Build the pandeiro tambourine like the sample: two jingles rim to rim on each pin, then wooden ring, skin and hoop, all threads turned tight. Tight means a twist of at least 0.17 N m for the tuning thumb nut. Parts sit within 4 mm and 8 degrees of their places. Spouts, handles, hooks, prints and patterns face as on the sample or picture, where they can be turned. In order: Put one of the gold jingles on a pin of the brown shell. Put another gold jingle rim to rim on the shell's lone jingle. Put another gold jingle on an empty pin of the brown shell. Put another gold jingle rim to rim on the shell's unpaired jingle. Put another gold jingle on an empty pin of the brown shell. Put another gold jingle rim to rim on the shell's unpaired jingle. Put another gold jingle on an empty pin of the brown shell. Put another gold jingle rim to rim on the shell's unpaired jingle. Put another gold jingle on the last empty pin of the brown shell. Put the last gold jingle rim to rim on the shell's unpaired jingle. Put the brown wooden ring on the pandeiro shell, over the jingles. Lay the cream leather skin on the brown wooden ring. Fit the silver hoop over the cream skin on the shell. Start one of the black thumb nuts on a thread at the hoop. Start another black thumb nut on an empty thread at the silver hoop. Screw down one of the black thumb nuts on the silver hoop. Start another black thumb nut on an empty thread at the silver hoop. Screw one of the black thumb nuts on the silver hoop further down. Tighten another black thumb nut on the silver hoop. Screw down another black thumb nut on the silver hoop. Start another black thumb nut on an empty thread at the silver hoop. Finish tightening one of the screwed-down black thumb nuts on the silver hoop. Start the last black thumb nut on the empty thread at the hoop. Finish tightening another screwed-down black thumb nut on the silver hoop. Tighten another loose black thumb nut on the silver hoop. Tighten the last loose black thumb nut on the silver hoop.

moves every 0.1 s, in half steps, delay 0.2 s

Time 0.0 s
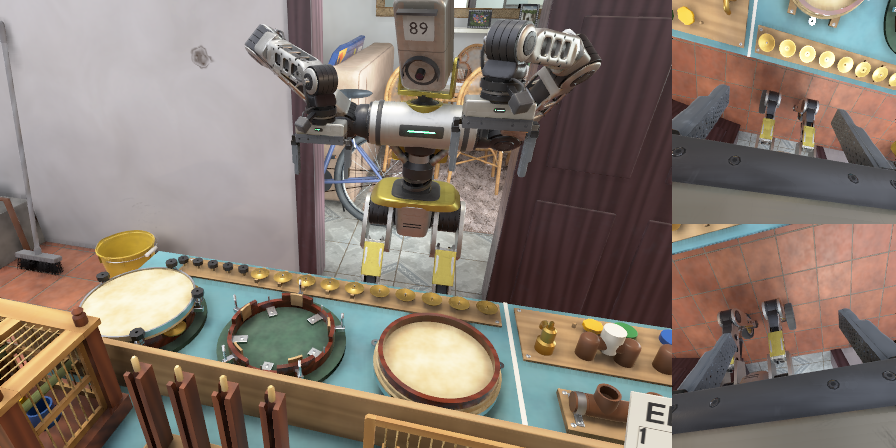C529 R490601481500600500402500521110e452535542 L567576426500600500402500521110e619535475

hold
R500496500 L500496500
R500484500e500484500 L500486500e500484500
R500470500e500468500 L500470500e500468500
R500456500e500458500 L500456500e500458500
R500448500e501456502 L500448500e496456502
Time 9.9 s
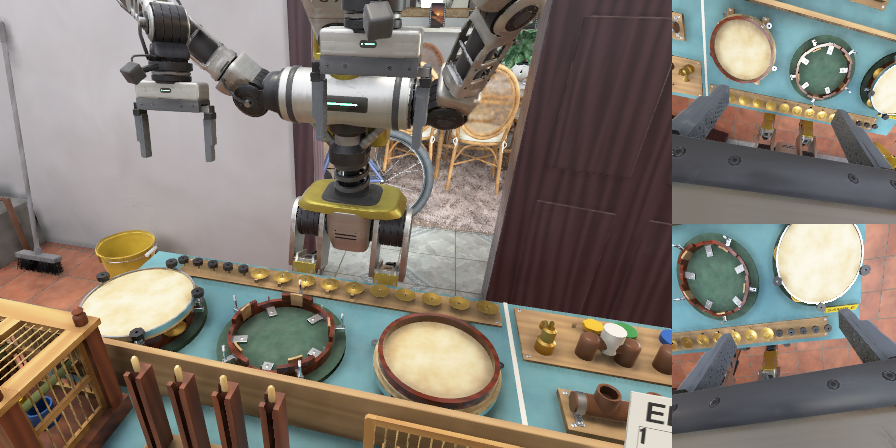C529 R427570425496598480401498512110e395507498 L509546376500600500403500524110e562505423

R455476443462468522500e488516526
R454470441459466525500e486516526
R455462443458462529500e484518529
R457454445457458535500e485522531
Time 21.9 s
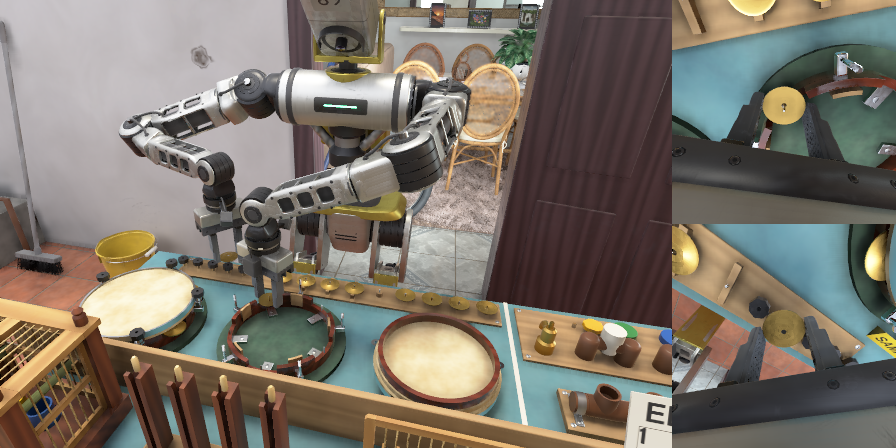C529 R436640452500600500418500443043e380581497 L464647420500600500580500440043e530565408

hold
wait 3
R500498500 L500498500
R500488500 L500488500
R501476498500502500500 L502474500500498500500
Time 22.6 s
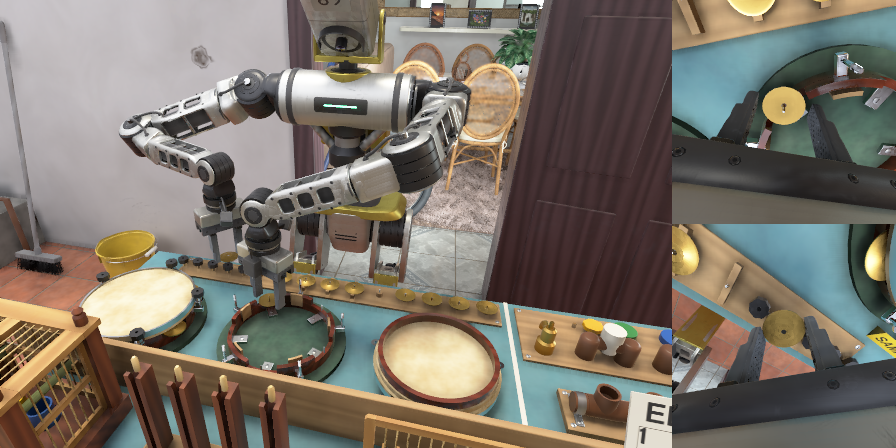C529 R436640452500600500418500443043e380581497 L464647420500600500580500440054e530565408

R512476489500512500500 L513454501500490500500
R523482476500524500500 L530444505500480500500
R529490468500532500500 L559456506500470500500
R531496466500536500500 L583478510500464500500
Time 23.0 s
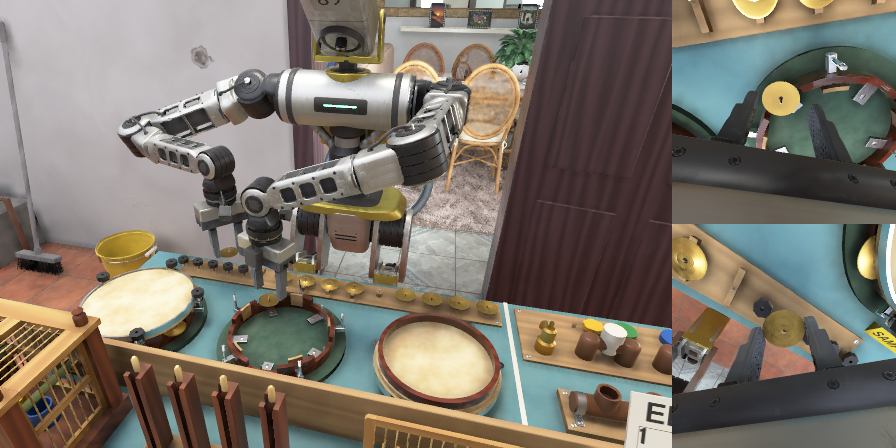C529 R438636450500600500415500448043e380581496 L466640420500600500583500444054e531561407

R530498464500538500500 L596494511500462500500
R530498464500538500500 L597500511500462498500
R533500465500538500500 L597500511500462498500
R531500466498538500500 L598500513502462500500
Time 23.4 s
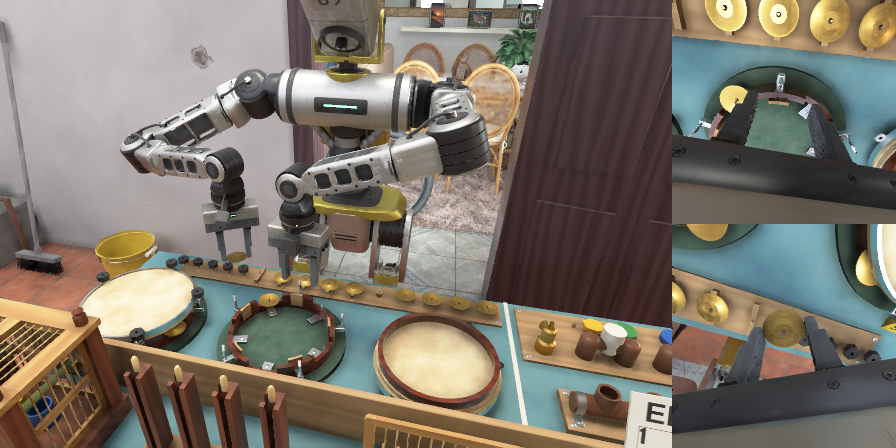C529 R444635443500600500404500472043e385588485 L483635423500600500595500468054e546555403

R531500466498538500500 L598502513502462500500e587486503
R531500466500538500500e526512456 L598500513500464498500
R531500466500538500500e523502453 L598500513500464498500
R531500466500538500500e521494453 L598502513502462500500
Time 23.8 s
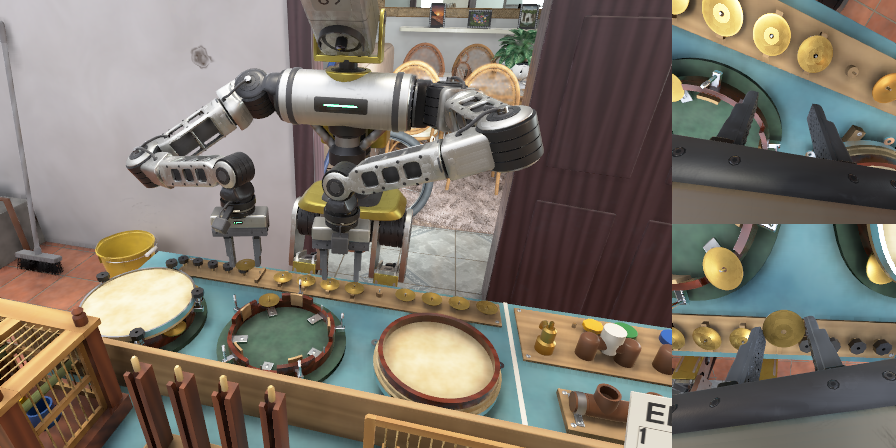C529 R451635435500600500400500500043e391593476 L504635425500600500600500495054e565553403

R532500465500538498500e522490457 L598500511500462500500
R531502466500538498500e526498463 L596504511500464498500
R531502466500538500500e528502464 L585522510500464498500
R529506466500538500500e526494463 L570542509500466500500e577538543
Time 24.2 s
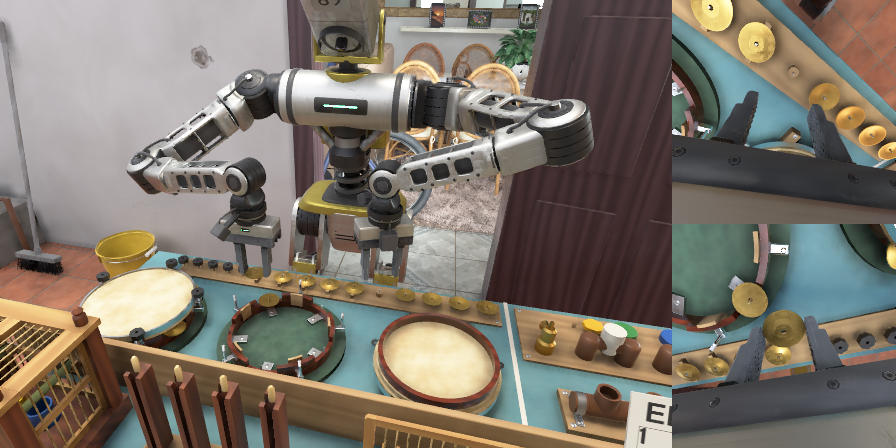C529 R457635428500600500404500528043e396592466 L525635428499600500597501523054e586552408

R526516471500536500500e522498472 L543548506502474500500e549550529
R519524479500532500500 L517540502501484498500e515540511
R510526489500522500500 L502522500500494498500
R503522495498512499500
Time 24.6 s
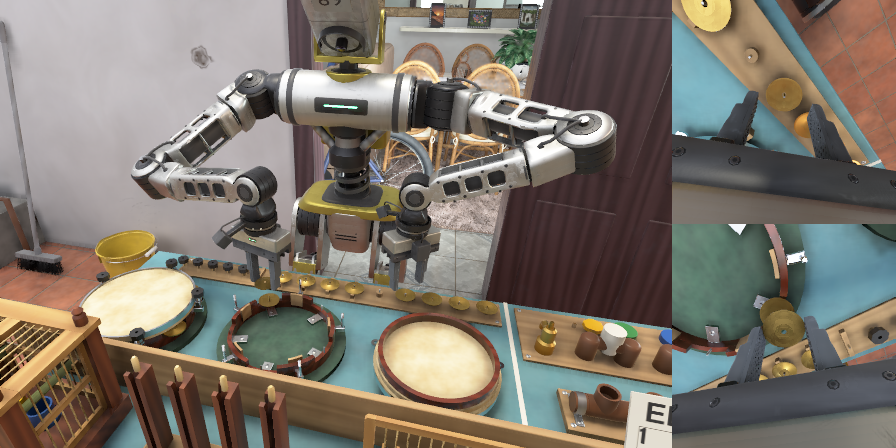C529 R463637421500600500415500553043e401592459 L537643429500600500590500543054e602559416

hold
R498502500500500500500
L500500498
R500500500
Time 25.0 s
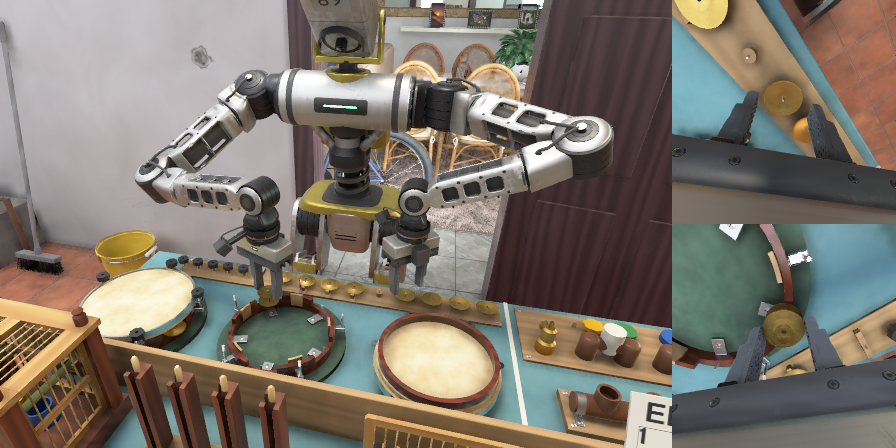C529 R464641420501600499420501560043e403594459 L537645429500600500589500545054e602561416

hold
R502506500
R500512500
R500516500
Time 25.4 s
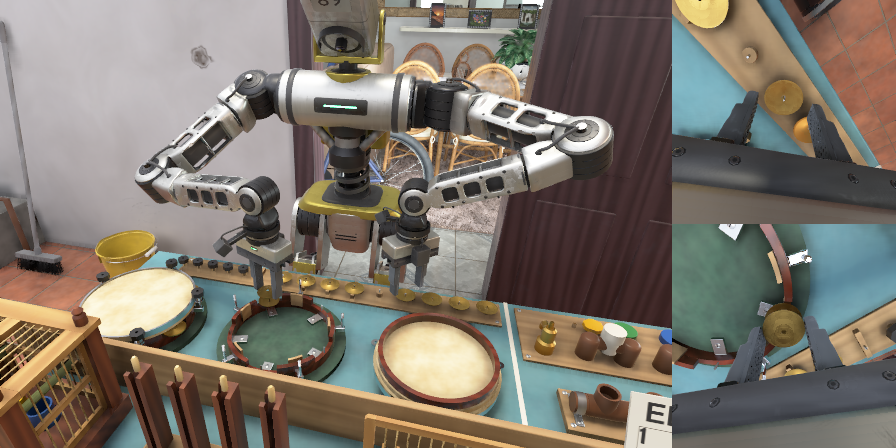C529 R464641420501600500420501559043e403594459 L537645429500600500590500544054e602561416

R500518500
R500518502
R500514502 L500502500
R500508500 L500512500
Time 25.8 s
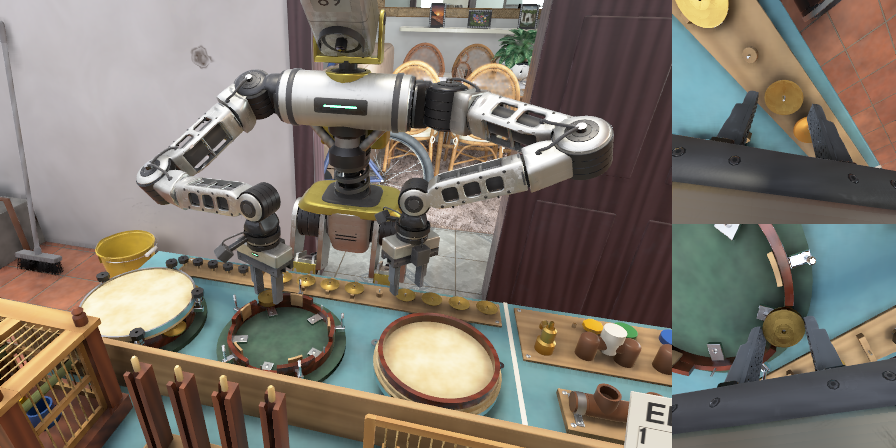C529 R464644420501600500420501559043e403595460 L537645429500600500590500544054e602561416

R500502500500500500511 L500520500
R500500500 L500522500
L499518502
L500510500
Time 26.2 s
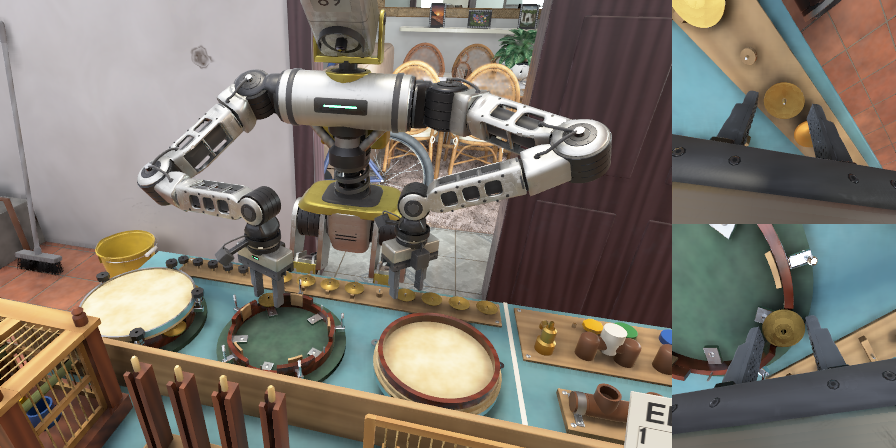C529 R464646420500600500419500559054e403596460 L537648429500600500590500544054e601562416

R500498500 L500504500500500500460
R500488500 L500500500500500500460
R500476500 L500500500500500500460
R500466502500490500500 L500500500500500500490
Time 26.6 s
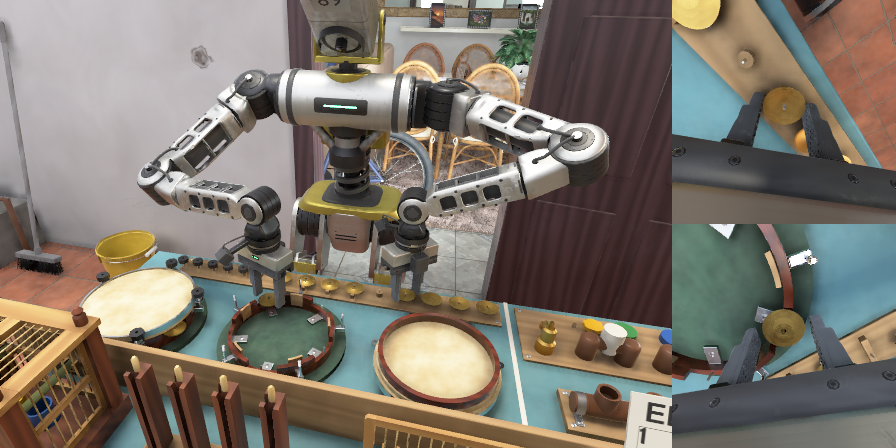C529 R464646421500600500419500559054e403596460 L537650429500600500590500544043e601564416

R502462508500478500500 L500498500500500500490
R502466516500470500500 L500488500500500500490
R502472526500466500500 L500474498
R504482534500464500500 L495454497
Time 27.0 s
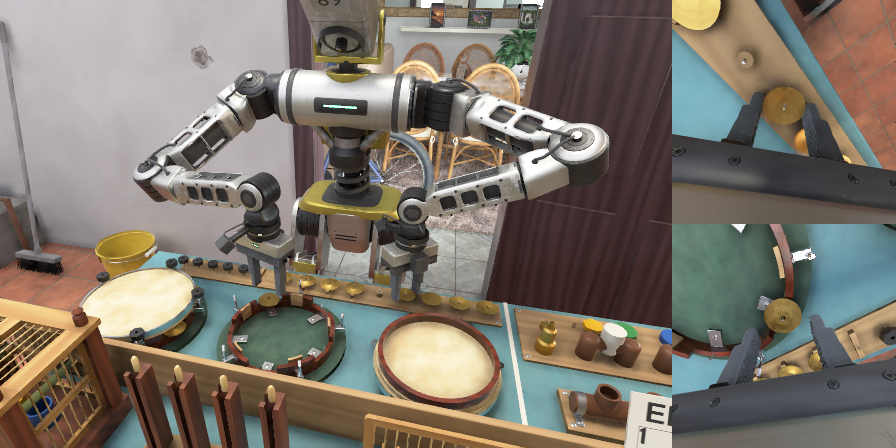C529 R464638421501600499414501551054e403593459 L537649429500600500590500544043e601564416

R505490538500462500500 L484440496e497466495
R506496540500464502500 L457444486e465464476
R506498542500464502500 L428458477e432472457
R506502540502464500500 L410478469
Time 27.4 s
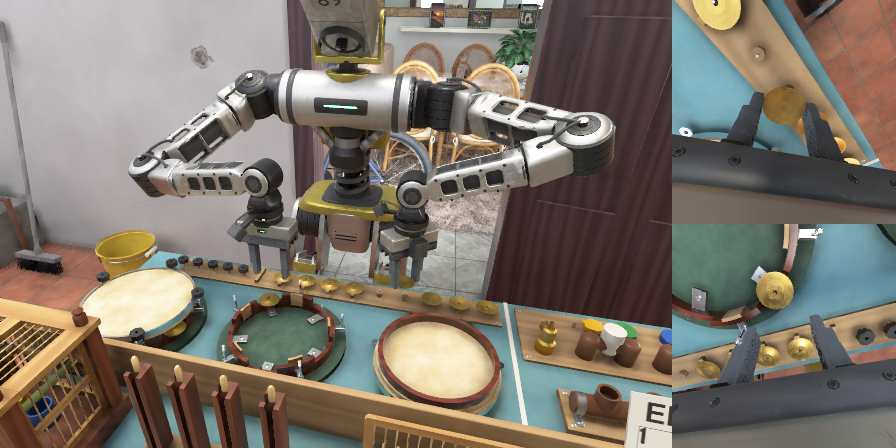C529 R465635429500600499403501526054e400591459 L535639428500600500590500544043e601559416

R506504540502464500500 L403494467
R508504539500464500500 L401500467
R508506539500464500500 L403500467
R505514538500464500500 L403502467
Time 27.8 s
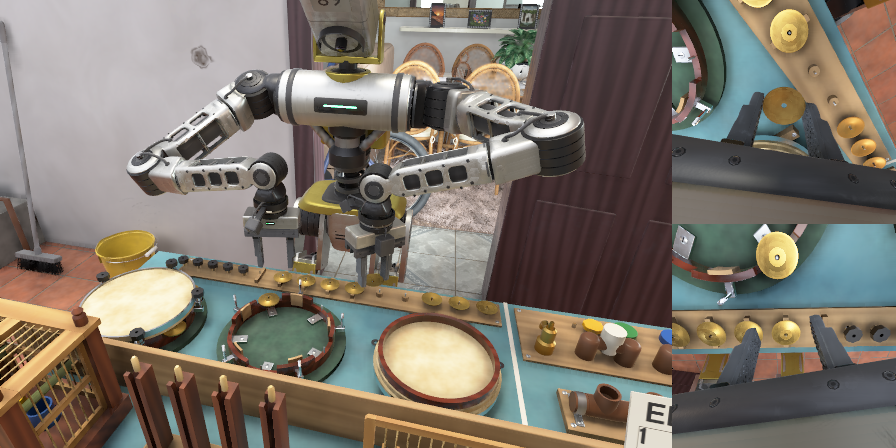C529 R466635437500600500400500499054e399590461 L516635422501600500590499544043e584556407

R504524532500464500500 L407504467e414506486
R503532522500464500500e498502507 L428512475e435508494
R501534514500466500500e499512513 L454520483e458512498
R502534508500472500500 L480524493
